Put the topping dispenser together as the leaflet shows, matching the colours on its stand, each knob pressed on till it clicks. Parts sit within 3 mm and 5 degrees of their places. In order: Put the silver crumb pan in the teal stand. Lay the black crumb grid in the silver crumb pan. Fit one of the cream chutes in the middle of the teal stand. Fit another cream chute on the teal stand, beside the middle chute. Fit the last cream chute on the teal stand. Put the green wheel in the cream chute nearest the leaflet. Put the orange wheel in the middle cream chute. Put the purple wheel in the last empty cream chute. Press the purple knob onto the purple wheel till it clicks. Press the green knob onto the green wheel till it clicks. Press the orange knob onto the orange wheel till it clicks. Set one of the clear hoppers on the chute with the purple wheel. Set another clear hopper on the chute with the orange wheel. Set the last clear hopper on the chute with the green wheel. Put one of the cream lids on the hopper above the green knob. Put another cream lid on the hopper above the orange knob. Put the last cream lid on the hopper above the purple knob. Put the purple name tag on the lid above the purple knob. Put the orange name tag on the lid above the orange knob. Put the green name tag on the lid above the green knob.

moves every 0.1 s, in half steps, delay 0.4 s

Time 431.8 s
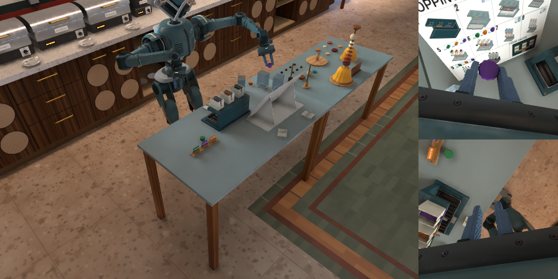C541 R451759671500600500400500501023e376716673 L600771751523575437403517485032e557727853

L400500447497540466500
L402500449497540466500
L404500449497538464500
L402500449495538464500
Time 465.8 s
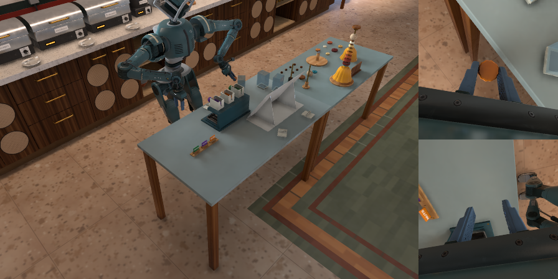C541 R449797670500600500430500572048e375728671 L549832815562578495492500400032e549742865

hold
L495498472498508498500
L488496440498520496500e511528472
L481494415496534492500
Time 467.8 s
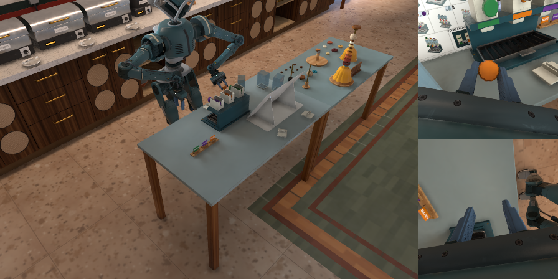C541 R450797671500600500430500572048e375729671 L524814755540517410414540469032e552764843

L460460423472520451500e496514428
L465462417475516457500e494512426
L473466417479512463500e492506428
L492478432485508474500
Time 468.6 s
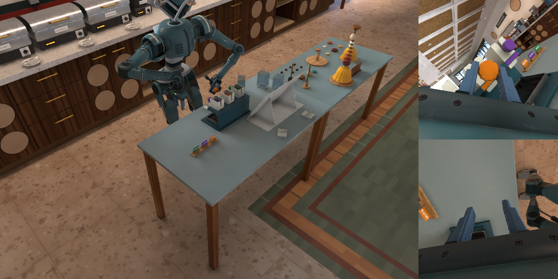C541 R450797671500600500430500572048e375728671 L508798722502467406450582471032e551770815

hold
L506502498
L512504494
L516502489
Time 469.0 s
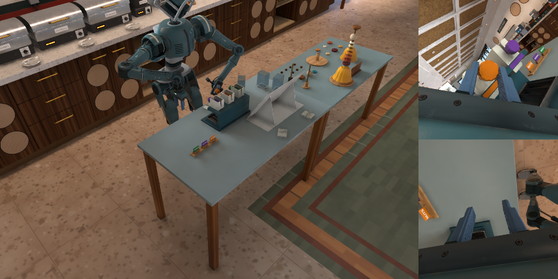C541 R450797671500600500430500572048e375728671 L510797718500465406453582469032e550770811

L516500486
L515500484
L512500486
L506500490
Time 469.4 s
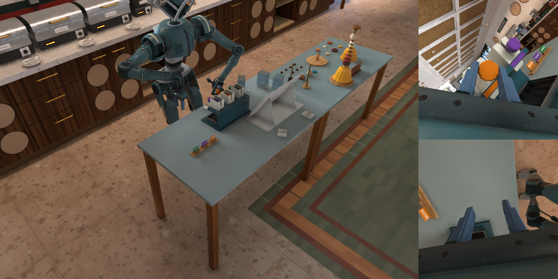C541 R450797671500600500430500572048e375728671 L511798717500465406453582469032e550770811

L500500492
L496500492500496500500
L494502492500490500500
L496502494502484500500
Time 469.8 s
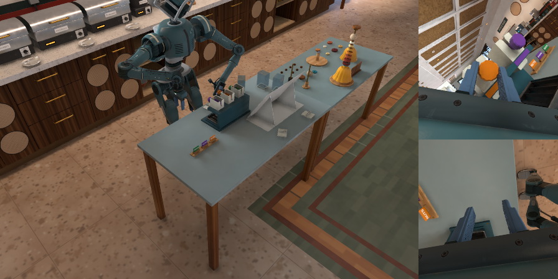C541 R450797671500600500430500572048e375728671 L514798713500465406453582469032e551769809

L502500496502478500500e488516492
L506500498500480500500
L508500496500484500500
L508502498500490500500
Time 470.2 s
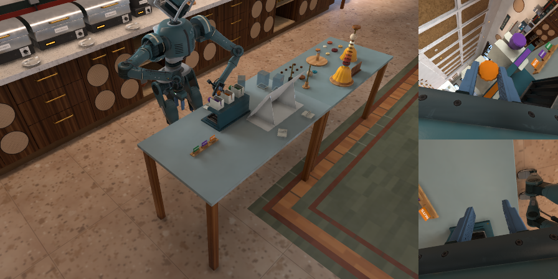C541 R450797671500600500430500572048e375728671 L513798712505464407455582466032e549771808

hold
hold
hold
L504500496
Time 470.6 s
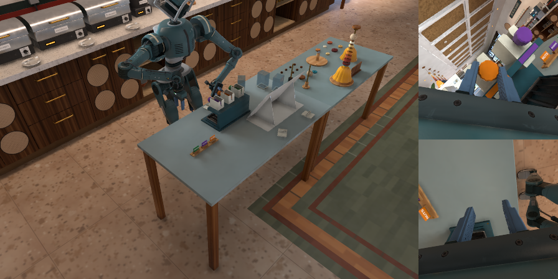C541 R450797671500600500430500572048e375728671 L515797711518465408460583461032e547774807

L508500492
L510500490
L510502490
L510504490
L512504490
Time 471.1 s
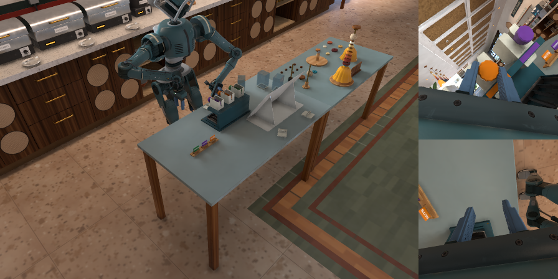C541 R450797671500600500430500572048e375728671 L515797711518464408460583460032e547775807

L516506486
L517508483
L521510481
L523510479
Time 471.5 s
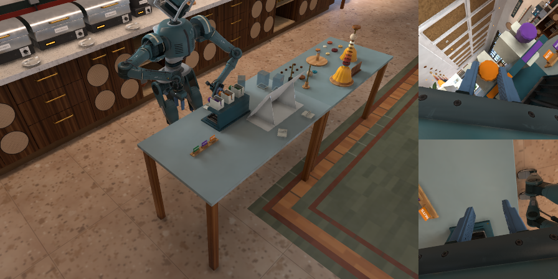C541 R450796671500600500430500572048e375728671 L516797709518464408460582460032e546774806

hold
L523512479
hold
hold
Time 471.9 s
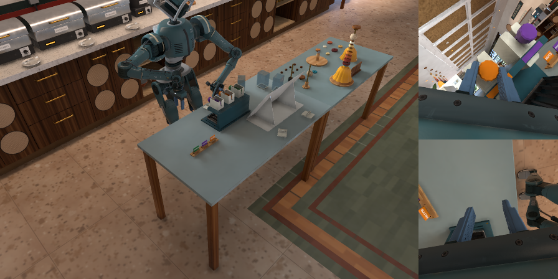C541 R449796671500600500430500572048e375728671 L517797709517463409460582459032e546774806

L514508488
L506504496
L502504500
L498502504
L494502506
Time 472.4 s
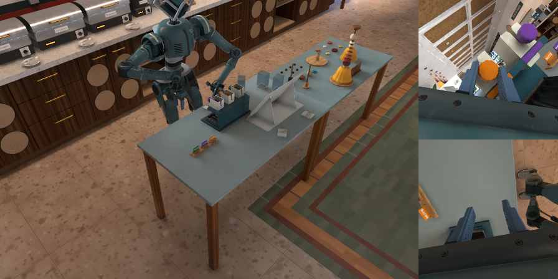C541 R449796671500600500430500572048e375728671 L517797709516463409460582459032e546774806

L492502508
L494502506
hold
hold
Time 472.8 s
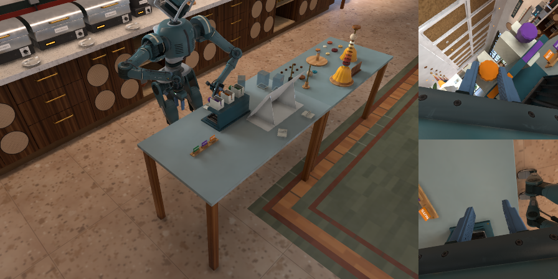C541 R450797671500600500430500572048e375729671 L516797710518464408460583460032e547775807

L500502500
L504502496
hold
hold
hold
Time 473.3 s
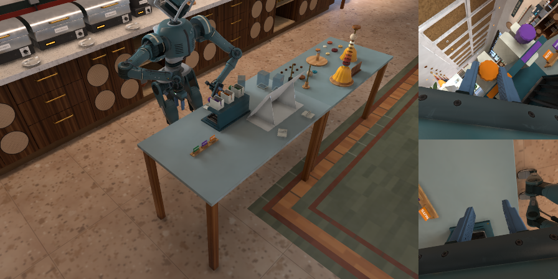C541 R450797671500600500430500572048e375728671 L516797710518464408460583460032e546775807

L500502500502500500540
L500502500502500500540e502496494
L500500500500500502540
hold
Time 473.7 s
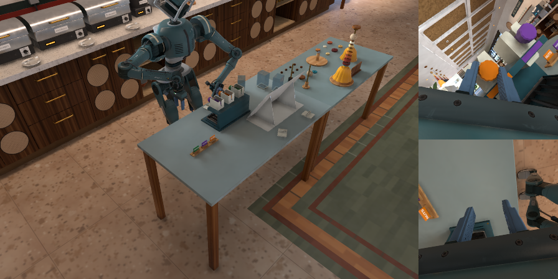C541 R450797671500600500430500572048e375728671 L516797710518464408460583460032e546775807

hold
hold
hold
hold
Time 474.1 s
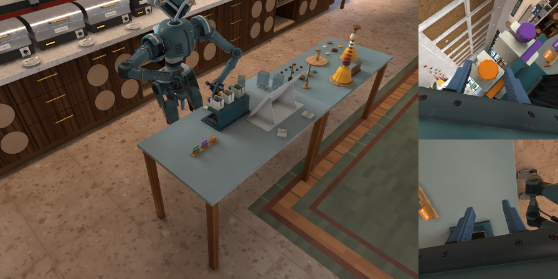C541 R450797671500600500430500572048e375729671 L516798710518465408460582460059e547774806

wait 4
L500500502
L497506518
L493516538
L494522560502500506500
L498518568506500514500
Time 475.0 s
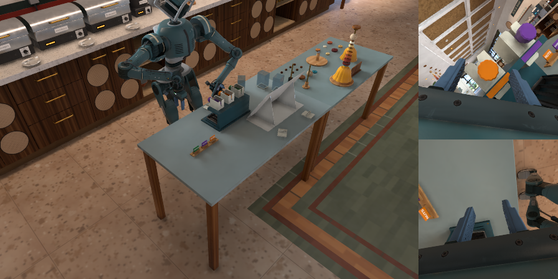C541 R450797671500600500430500572048e375729671 L516798710518465408460582460077e547774806

L512492558511500526500
L529464541513500534500e534456553
L553462540515498542500e538440563
L576476548516496548500e533434579
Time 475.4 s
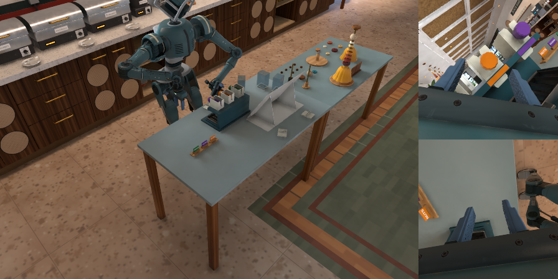C541 R450797671500600500430500572048e375729671 L515801720520467408457582462077e547775811

L586492553516494554500e525432589
L588504557518490555500e513434592
L584512557518486557500e503438588
L580514560516482558500e495440582
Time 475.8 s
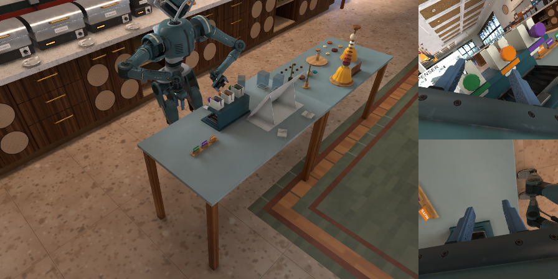C541 R450797671500600500430500572048e375728671 L523795730527484405436571469077e553767824

L576514560514478560500e488444576
L572516560514474560500e484446573
L568516558514470558500
L568514558514466556500
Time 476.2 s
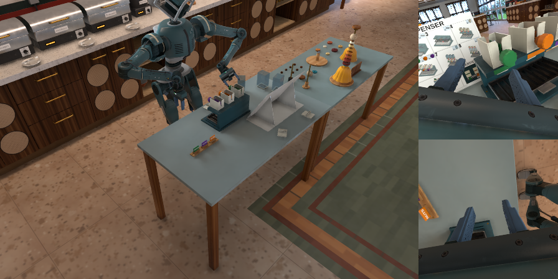C541 R450797671500600500430500572048e375728671 L542796742537510408414542470077e557753844

L566512556514462556500
L566508552514458554500
L567508546512454552500
L567508542512450550500
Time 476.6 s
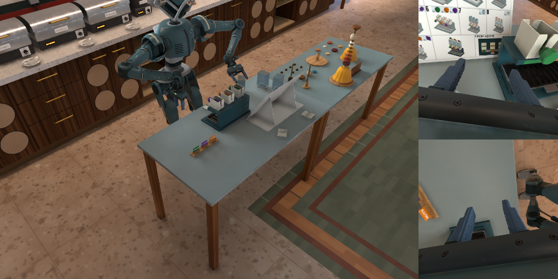C541 R450797671500600500430500572048e375728671 L558799755545537419411506454077e553741859

L565506536514446548500
L563504530513444546500
L561502522513440540500
L561502516513436536500e532490447
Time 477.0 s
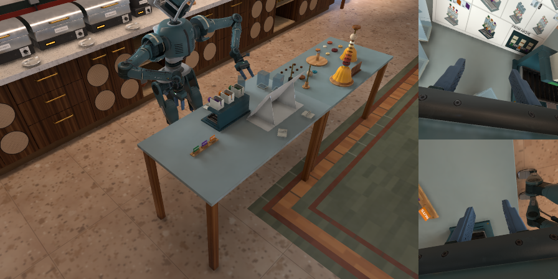C541 R450797671500600500430500572048e375728671 L572801766548562438434480428077e549735867

L558500510515434532500
L558496506515434528500
L554494500517432523500
L556490496519430517500
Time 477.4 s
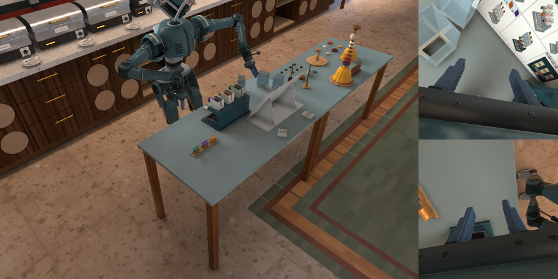C541 R450797671500600500430500572048e375728671 L586802772546582466479473406077e552733863

L562488494518432511500
L566490494518434507500e517494393
L572490496518442501500
L576488498516452497500
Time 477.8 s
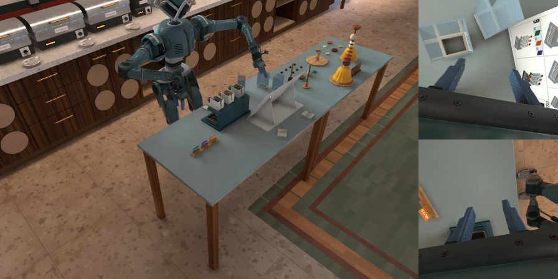C541 R450797671500600500430500572048e375728671 L599801773538592498533485407077e559732847

L566496506512466498500
L550508514508480498500
L532512515504490498500
hold
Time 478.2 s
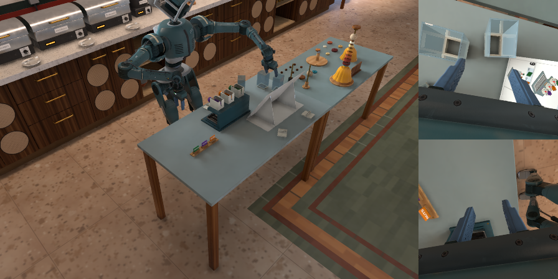C541 R450797671500600500430500572048e375729671 L614798772528592526572498430077e563731824

L504500502
L502500502
hold
L504514506
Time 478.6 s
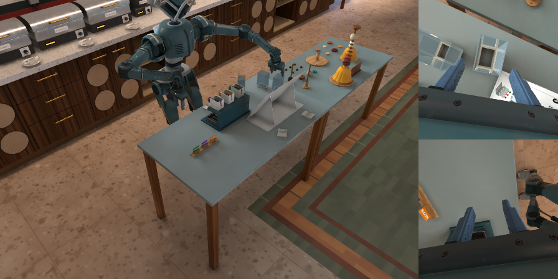C541 R450797671500600500430500572048e375729671 L623799774524591535581501442077e562734811

L510532514
L517550519500502498500
L519558519
L517554519
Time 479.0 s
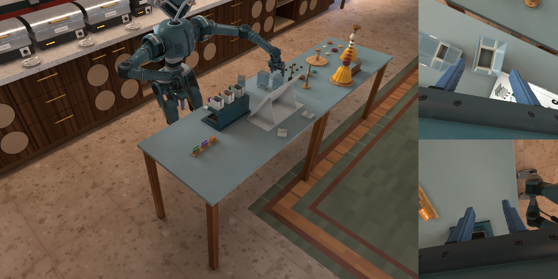C541 R450797671500600500430500572048e375729671 L623799774525591534581500441077e562734811

L513544518
L508528512
L504512504
hold
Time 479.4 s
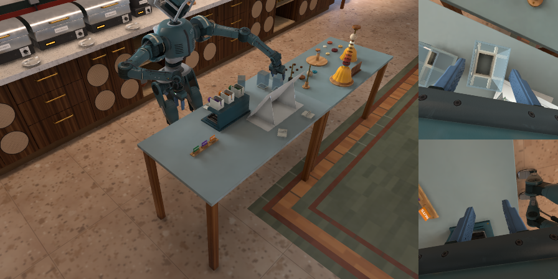C541 R450797671500600500430500572048e375729671 L626810778525590534580500441077e561739810

hold
L500500500500500500478
hold
hold
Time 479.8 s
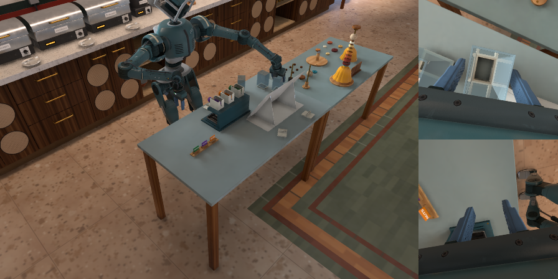C541 R450797671500600500430500572048e375729671 L628815780525590534580500441077e561743809

hold
L500492500
L500466500500502500500
L500432498500504502496e507460524
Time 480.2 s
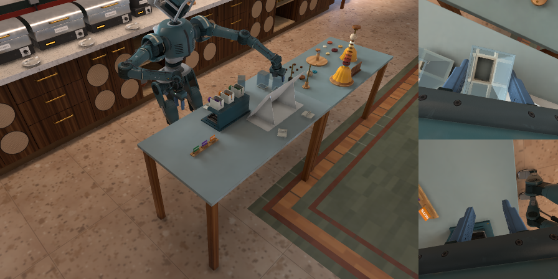C541 R450797671500600500430500572048e375729671 L628815780525590534580500441058e561743809

L494400494498510504500e511440532
L490382490498516504500
L482376485498522506500
L473380477498526508500
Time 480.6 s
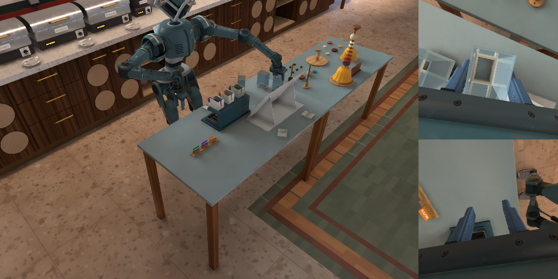C541 R450797671500600500430500572048e375729671 L628810780526590534580500440058e561741810

L459386463496530508500
L447398454496534506500e498452514
L432416442496536506500e496456506
L420436433496536506500
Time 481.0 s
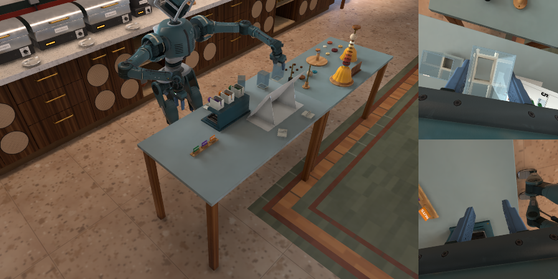C541 R450797671500600500430500572048e375728671 L625785777526592529571502429058e563729818

L412460425496538506500
L407478421496542506500
L405492421496542504500
L403498421496542504500e497494470
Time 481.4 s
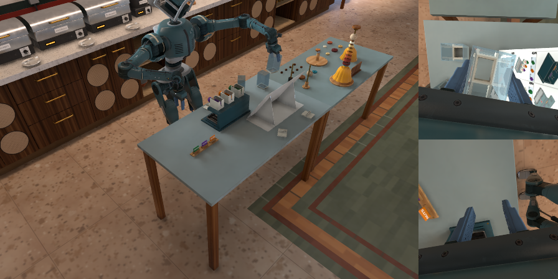C541 R450797671500600500430500572048e375728671 L612765766528594519550502414058e562719822

L403502419496544502500e495490464
L405500419496544500500e493490460
L405500421496544500500
L405498421496542498500
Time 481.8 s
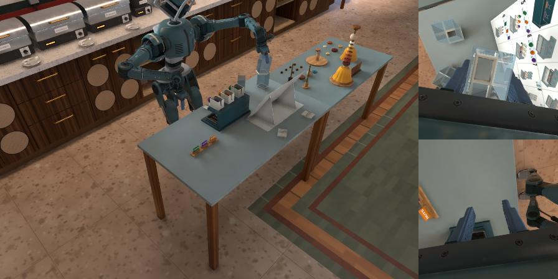C541 R450797671500600500430500572048e375728671 L592761749530595508521501402058e562717819

L403500421496542496500
L403500419496542496500e482494437
L403500419496540496500e476490433
L403500419496538494500
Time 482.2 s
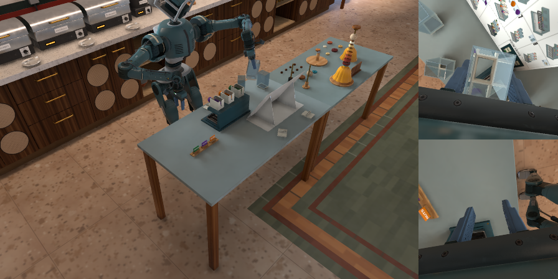C541 R450797671500600500430500572048e375729671 L572761732530595495488499401058e560715810

L401500419496536494500
L401498419496532494500
L401498419498530492500e447492420
L401498419498528492500e439490420
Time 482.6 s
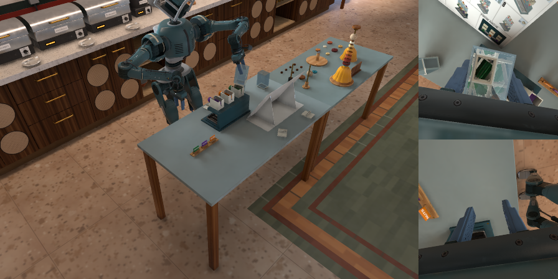C541 R450797671500600500430500572048e375728671 L551761714530594484459497409058e556714796

L401498421498524494500e434494424
L410500429498518496500e434500434
L432506446498512496500
L459510465498506498500
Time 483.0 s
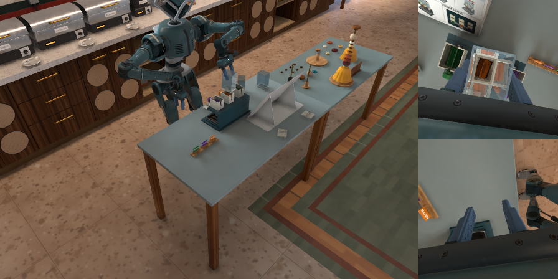C541 R450797671500600500430500572048e375728671 L529760696530592475438499422058e547713779

L484506485
hold
hold
L500502502
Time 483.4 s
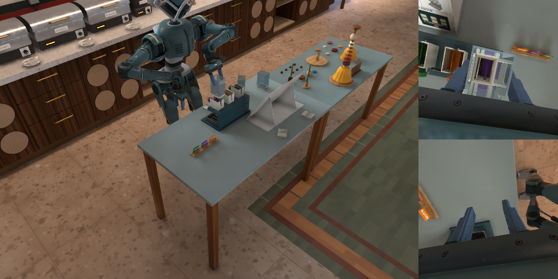C541 R450797671500600500430500572048e375728671 L512761682530591470429500430058e533713764

L502510500
L504520500500502498500
L504522500
L500518500
L500516500
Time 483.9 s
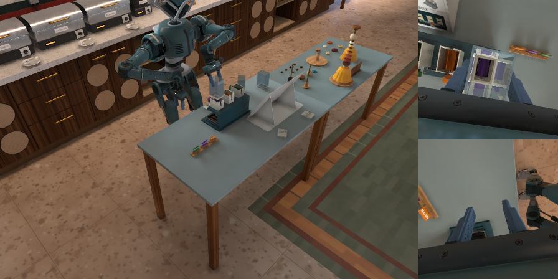C541 R450797671500600500430500572048e375728671 L511762681530591470429500430058e531714763

L500514500
L500510500
hold
hold
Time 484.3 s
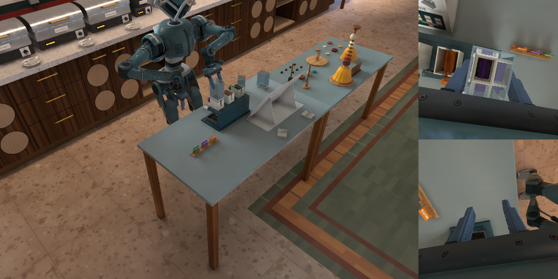C541 R450797671500600500430500572048e375728671 L511766681530590469428500431058e532716763

L500502500500500500519
hold
hold
hold
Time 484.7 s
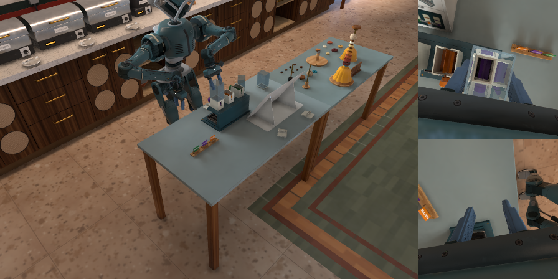C541 R450797671500600500430500572048e375728671 L511768681530590469428500431058e532717763

L500496500
L494480506
L488462512
L483452519
